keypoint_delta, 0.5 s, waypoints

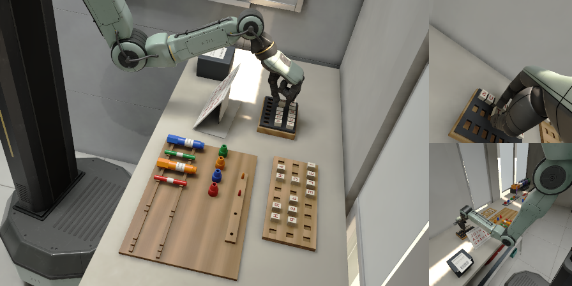R 292 736 1043, 5 100 -1, 96 -5 -26, 5, tips 20 41 148, 21 74 150, 8 54 76, -13 51 67. Base. Camera 805, 8 67 74, 99 -11 0

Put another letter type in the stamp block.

R500517500504501499495501502t501513496i502488496m500499500r500499501 B500500501
